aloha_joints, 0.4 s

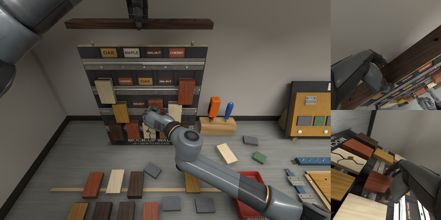R joints 28 33 -53 106 -36 -24 0, 615 38 271, 99 1 -14, 1 99 14, 32, tips 15 13 123, 26 78 125, 6 44 66, -13 41 58. L joints 100 43 -52 77 70 -98 51, 662 73 579, 0 0 -100, -100 0 0, 52, tips 17 -11 123, 27 -80 125, 6 -80 125, -16 -80 121. Torso joints 712. Base. Head 0 40. Camera 136 0 676, 76 0 -64, 0 -100 0
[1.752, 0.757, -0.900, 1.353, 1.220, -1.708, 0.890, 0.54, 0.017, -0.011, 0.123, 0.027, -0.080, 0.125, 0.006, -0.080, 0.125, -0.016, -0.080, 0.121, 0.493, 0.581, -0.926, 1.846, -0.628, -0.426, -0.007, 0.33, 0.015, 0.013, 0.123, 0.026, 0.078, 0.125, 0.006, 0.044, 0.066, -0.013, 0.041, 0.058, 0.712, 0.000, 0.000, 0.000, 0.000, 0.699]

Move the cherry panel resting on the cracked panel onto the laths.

[1.752, 0.756, -0.900, 1.351, 1.220, -1.708, 0.889, 0.39, 0.019, -0.038, 0.118, 0.028, -0.065, 0.123, 0.005, -0.071, 0.123, -0.019, -0.077, 0.120, 0.495, 0.733, -1.048, 2.093, -0.400, -0.633, -0.023, 0.18, 0.019, 0.034, 0.120, 0.024, 0.058, 0.121, 0.006, 0.044, 0.063, -0.013, 0.042, 0.056, 0.713, 0.000, 0.000, 0.000, -0.001, 0.698]
